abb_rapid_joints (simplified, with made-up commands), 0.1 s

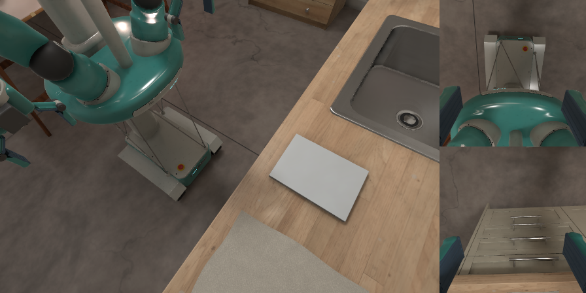R joints 8 -3 101 -20 79 -5, 365 -351 1119, 0 0 -100, 0 100 0, 96. L joints -36 27 75 -16 90 38, 438 26 1164, 0 0 -100, 0 -100 0, 96. Torso joints 538. Camera 781 -312 1481, -33 34 -88, 81 59 -7
T_ROB_R: MoveAbsJ [8.1,-2.6,100.9,-20.2,79.4,-4.8], v10, fine, tool0;
T_ROB_R: g_MoveTo 96.0;
T_ROB_L: MoveAbsJ [-36.3,26.6,75.1,-16.0,90.5,37.8], v10, fine, tool0;
T_ROB_L: g_MoveTo 96.0;
Set_torso [538.2];

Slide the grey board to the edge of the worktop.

T_ROB_R: MoveAbsJ [8.1,-2.5,100.8,-20.2,79.4,-4.8], v10, fine, tool0;
T_ROB_L: MoveAbsJ [-36.2,26.7,75.0,-16.0,90.5,37.8], v10, fine, tool0;
